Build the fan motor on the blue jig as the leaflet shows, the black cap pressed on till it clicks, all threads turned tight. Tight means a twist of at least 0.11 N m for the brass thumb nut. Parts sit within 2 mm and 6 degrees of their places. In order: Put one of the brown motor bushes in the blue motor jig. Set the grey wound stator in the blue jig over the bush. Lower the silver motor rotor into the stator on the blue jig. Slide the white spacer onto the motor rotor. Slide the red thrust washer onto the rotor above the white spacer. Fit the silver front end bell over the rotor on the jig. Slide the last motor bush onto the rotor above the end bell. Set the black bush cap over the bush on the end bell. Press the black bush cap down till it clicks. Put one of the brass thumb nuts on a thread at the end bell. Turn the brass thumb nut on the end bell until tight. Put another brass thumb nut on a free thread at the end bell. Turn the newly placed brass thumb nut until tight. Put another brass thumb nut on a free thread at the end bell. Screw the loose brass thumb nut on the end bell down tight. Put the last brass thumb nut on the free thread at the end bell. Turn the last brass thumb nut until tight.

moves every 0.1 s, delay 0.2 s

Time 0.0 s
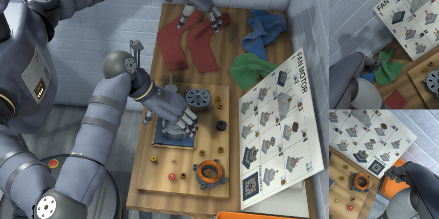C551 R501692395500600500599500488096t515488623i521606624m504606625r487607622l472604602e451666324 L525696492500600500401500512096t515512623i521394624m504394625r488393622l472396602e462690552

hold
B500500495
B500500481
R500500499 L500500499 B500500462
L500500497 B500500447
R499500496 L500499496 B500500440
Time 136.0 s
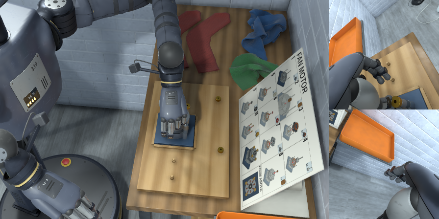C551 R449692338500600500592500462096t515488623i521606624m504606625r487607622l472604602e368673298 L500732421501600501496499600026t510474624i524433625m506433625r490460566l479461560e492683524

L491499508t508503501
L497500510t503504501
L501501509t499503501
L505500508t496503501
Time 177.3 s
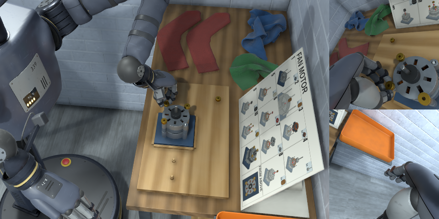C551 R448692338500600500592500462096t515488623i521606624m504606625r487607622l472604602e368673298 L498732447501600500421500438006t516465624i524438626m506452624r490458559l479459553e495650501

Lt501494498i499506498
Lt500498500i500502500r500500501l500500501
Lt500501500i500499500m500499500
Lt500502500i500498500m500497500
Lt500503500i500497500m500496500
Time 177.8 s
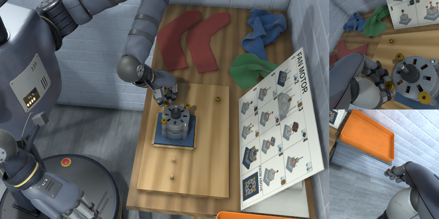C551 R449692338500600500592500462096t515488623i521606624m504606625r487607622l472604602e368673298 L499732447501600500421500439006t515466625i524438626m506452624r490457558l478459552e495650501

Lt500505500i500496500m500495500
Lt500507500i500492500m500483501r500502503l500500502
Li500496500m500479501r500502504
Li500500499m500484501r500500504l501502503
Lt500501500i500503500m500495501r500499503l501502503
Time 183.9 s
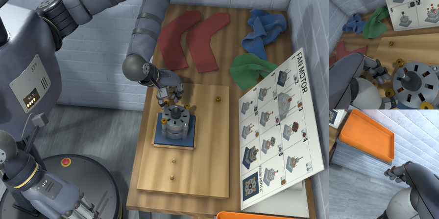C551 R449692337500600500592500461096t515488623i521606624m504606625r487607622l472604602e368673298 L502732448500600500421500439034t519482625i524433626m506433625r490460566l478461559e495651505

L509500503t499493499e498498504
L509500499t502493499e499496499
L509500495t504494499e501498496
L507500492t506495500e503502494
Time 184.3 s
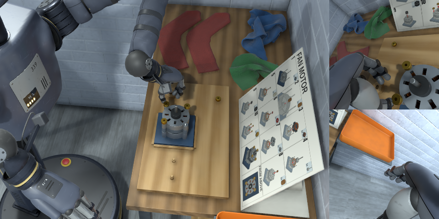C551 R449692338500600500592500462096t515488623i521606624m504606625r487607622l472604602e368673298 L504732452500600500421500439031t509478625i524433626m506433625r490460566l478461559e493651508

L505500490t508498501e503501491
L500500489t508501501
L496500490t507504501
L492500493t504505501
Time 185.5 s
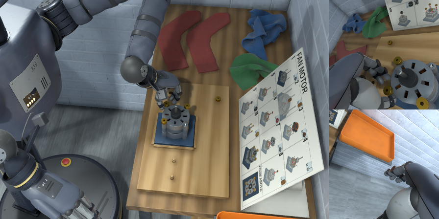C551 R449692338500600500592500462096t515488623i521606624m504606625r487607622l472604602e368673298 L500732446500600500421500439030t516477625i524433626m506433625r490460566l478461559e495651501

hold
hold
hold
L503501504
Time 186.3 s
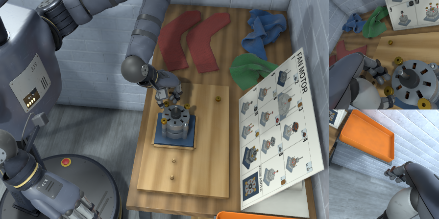C551 R449692337500600500592500462096t515488623i521606624m504606625r487607622l472604602e368673298 L501732448500600500421500439031t515478625i524433626m506433625r490460566l478461559e495651504

L505500510t500492499
L508500508t500490499
L510500504t502490499e498498505
L510500499t503491499e499497500
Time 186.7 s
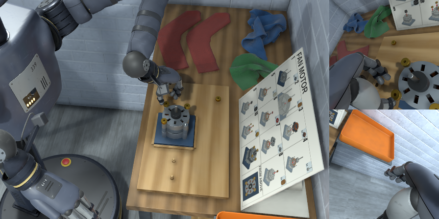C551 R448692338500600500592500462096t515488623i521606624m504606625r487607622l472604602e368673298 L502732451500600500421500439031t513479625i524433626m506433625r490460566l478461559e494652507

L509500495t503496499
L506500492
L503500491t501503500
L500500491t500505501
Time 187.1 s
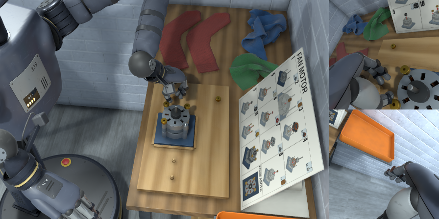C551 R449692338500600500592500462096t515488623i521606624m504606625r487607622l472604602e368673298 L507732450500600500421500439020t515468623i524433626m506433625r490460566l478461559e494651507

L497500492t500506501
L493500494t499508502
L490500496t499510502
L488500500t497512502
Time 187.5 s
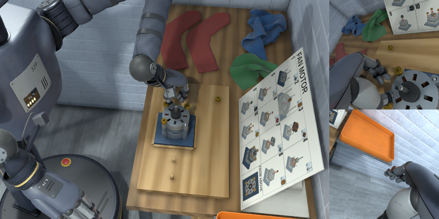C551 R449692338500600500592500462096t515488623i521606624m504606625r487607622l472604602e368673298 L506732447500600500421500439019t518466623i524433626m506433625r490460566l478461559e495651504

L488501505t495512502
L490501509t492511501
L493501512t490507500
L499500512t490500499
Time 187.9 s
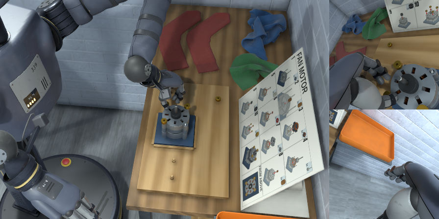C551 R449692337500600500592500461096t515488623i521606624m504606625r487607622l472604602e368673298 L502732447500600500421500439032t520480625i524433626m506433625r490460566l478461559e495651504

L503500510t495496499
L507500506t501494500
L508500503t504494500
L509500499t505495500
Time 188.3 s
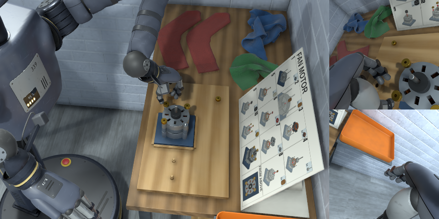C551 R449692338500600500592500462096t515488623i521606624m504606625r487607622l472604602e368673298 L503733452500600500421500439031t511479624i524433626m506433625r490460566l478461559e494652508

L509500496t505495500e501497496
L507500492t506497500
L504500489t507499500
L499501488
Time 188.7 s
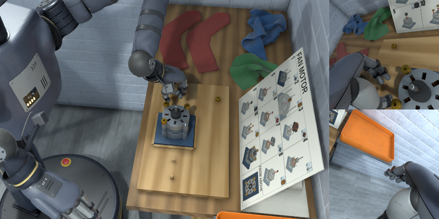C551 R449692338500600500592500462096t515488623i521606624m504606625r487607622l472604602e368673298 L507732451500600500421500439023t512471624i524433626m506433625r490460566l478461559e494651508

L496500490t504505501
L493500494t501506501
L491500498t499506501
L490500502t497507501
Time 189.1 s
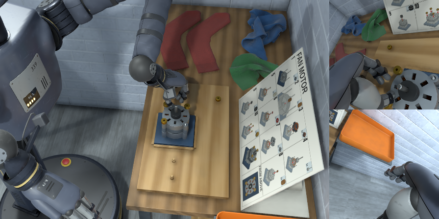C551 R449692337500600500592500461096t515488623i521606624m504606625r487607622l472604602e368673298 L506732447500600500421500439022t520470624i524433626m506433625r490460566l478461559e495651503

L490500505t495506501
L491500508t492506501
L494500511
L499500512t490499500
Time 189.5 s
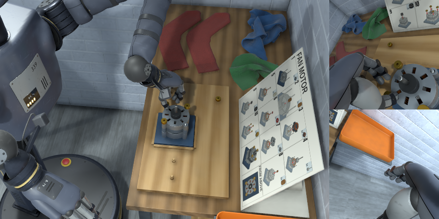C551 R449692337500600500592500461096t515488623i521606624m504606625r487607622l472604602e368673298 L502732447500600500421500439031t522478625i524433626m506433625r490460566l478461559e495651504

L503500511t491494499
L507500508t494492499
L509500504t498493499
L509500499t503496500
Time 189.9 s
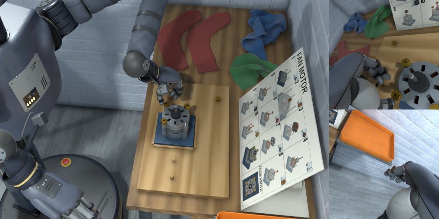C551 R449692338500600500592500462096t515488623i521606624m504606625r487607622l472604602e368673298 L503732452500600500421500439029t510477625i524433626m506433625r490460566l478461559e494652508

L508500495t505498500
L506500492t506500500
L504500490t507502500e502497490
L500500489t507504501e502496489
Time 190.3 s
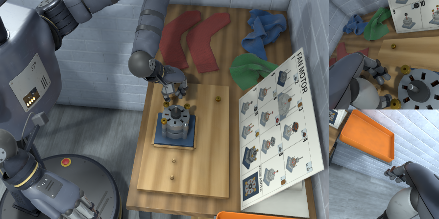C551 R449692338500600500592500462096t515488623i521606624m504606625r487607622l472604602e368673298 L506732451500600500421500439024t510471624i524433626m506433625r490460566l478461559e494652508

L496500490t506506501e502498489
L493501493t504508502e502499492
L490501496t502510502
L489500501t499510502
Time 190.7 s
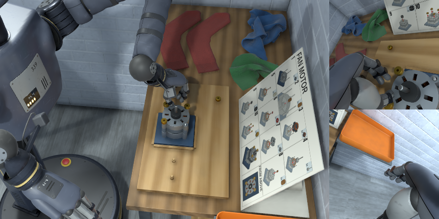C551 R449692338500600500592500462096t515488623i521606624m504606625r487607622l472604602e368673298 L506732447500600500421500439020t518468623i524433626m506433625r490460566l478461559e495651504

L489500505t497508501
L492500508t494506501
L495500510t492502500
L499500511t492498500
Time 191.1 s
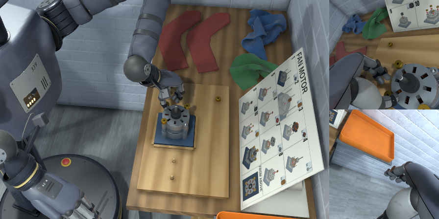C551 R449692337500600500592500461096t515488623i521606624m504606625r487607622l472604602e368673298 L502732448500600500421500439033t522480625i524433626m506433625r490460566l478461559e495651504

L502501511t492494499
L506501508t494491499
L509500504t497490498
L510499499t500492499
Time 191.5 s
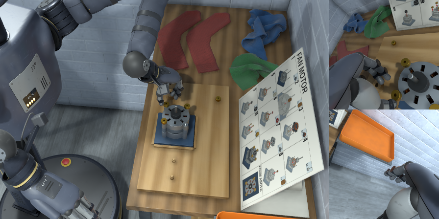C551 R448692338500600500592500462096t515488623i521606624m504606625r487607622l472604602e368673298 L502733451500600500421500439034t513481625i524433626m506433625r490460566l478461559e494651507

L509500495t502493499
L506500492t504496500
L503500491t505499500
L499500491t505502500
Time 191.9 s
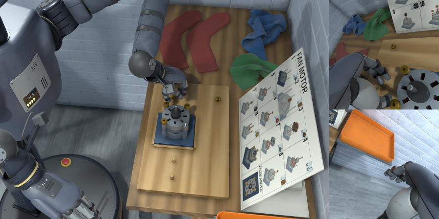C551 R449692338500600500592500462096t515488623i521606624m504606625r487607622l472604602e368673298 L506732451500600500421500439023t510470623i524433626m506433625r490460566l478461559e494652508

L496500492t504504501
L493500494t502506501
L491500496t502510502
L488500498t500513503e500496495
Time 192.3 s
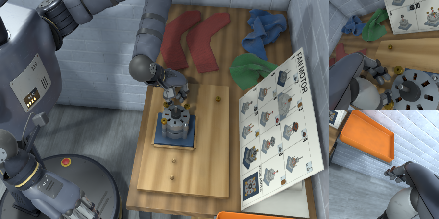C551 R449692338500600500592500462096t515488623i521606624m504606625r487607622l472604602e368673298 L506732447500600500421500439016t516464622i524433626m506433625r490460566l478461559e495652504

L486500499t497516503
L486500500t493516503
L489501500t491515502
L494500499t494505501
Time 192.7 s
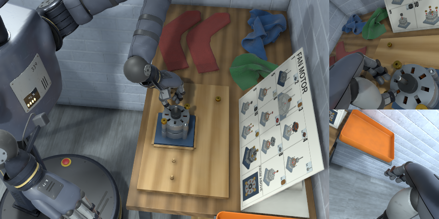C551 R449692337500600500592500461096t515488623i521606624m504606625r487607622l472604602e368673298 L502732446500600500421500439025t522472624i524433626m506433625r490460566l478461559e495650502

Lt499496500
L499500499t501493499
hold
Lt501496499
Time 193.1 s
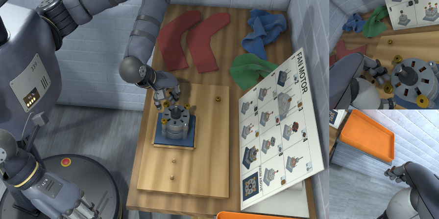C551 R449692338500600500592500462096t515488623i521606624m504606625r487607622l472604602e368673298 L500732446500600500421500439030t514477625i524433626m506433625r490460566l478461559e495650501

hold
L501500501t500499500
L504501503
L506501505
L504501508
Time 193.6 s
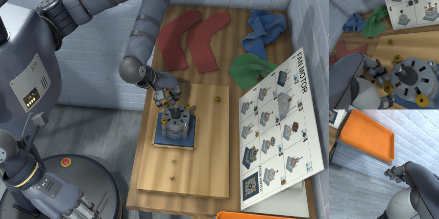C551 R449692338500600500592500462096t515488623i521606624m504606625r487607622l472604602e368673298 L500732446500600500421500439026t515474624i524433626m506433625r490460566l478461559e495651501

L502500511
L503500512
L505501511t499493499
L508501507500500500500t500491499
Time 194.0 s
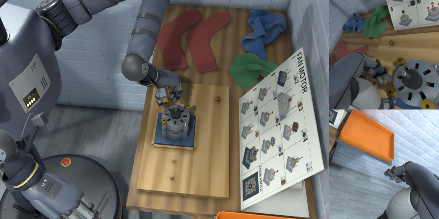C551 R448692337500600500592500462096t515488623i521606624m504606625r487607622l472604602e368673298 L501733449500600500421500439032t515480625i524433626m506433625r490460566l478461559e494651506

L510500503t502490499
L510500499t503493499
L509500495t504495500
L506500492t504499500
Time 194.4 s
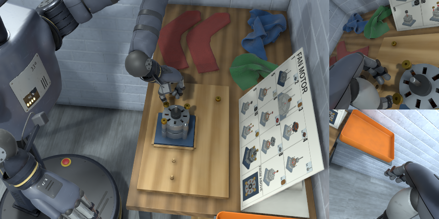C551 R449692338500600500592500462096t515488623i521606624m504606625r487607622l472604602e368673298 L505733452500600500421500439024t512472624i524433626m506433625r490460566l478461559e494652509

L503500491t503501500
L500500491t501504501
L497500492t500505501e502496489
L493500494t499506501
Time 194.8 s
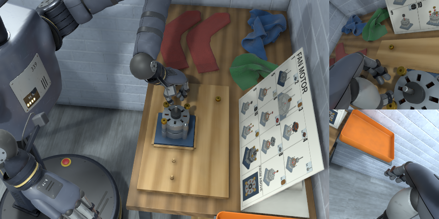C551 R449692338500600500592500462096t515488623i521606624m504606625r487607622l472604602e368673298 L507733449500600500421500439020t517468623i524433626m506433625r490460566l478461559e495652505

L490500497t498508501
L489500501t497510501
L489500505t494511502
L491500509t492510501
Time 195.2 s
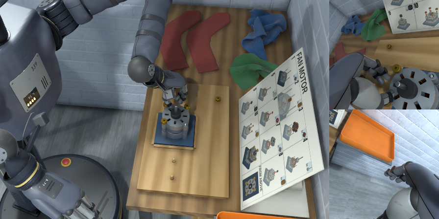C551 R449692338500600500592500462096t515488623i521606624m504606625r487607622l472604602e368673298 L505733446500600500421500439019t520467623i524433626m506433625r490460566l478461559e495651503

L493500512t489507501
L498501513t489500499
L503501511t492495499
L507500507t498494499
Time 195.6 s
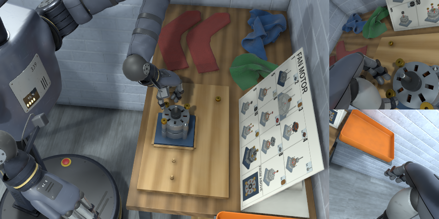C551 R448692337500600500592500461096t515488623i521606624m504606625r487607622l472604602e368673298 L502733449500600500421500439035t514482625i524433626m506433625r490460566l478461559e494651506

L508500502t503495500
L508500498t505496500
L508500496t506496500
L507499492t507497500
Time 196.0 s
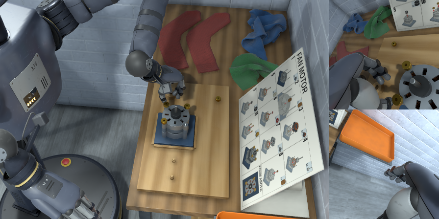C551 R449692338500600500592500462096t515488623i521606624m504606625r487607622l472604602e368673298 L504733452500600500421500439029t509476624i524433626m506433625r490460566l478461559e494652509

L505500489t509499500
L501500488t509502501
L496500490t507505501
L492500494
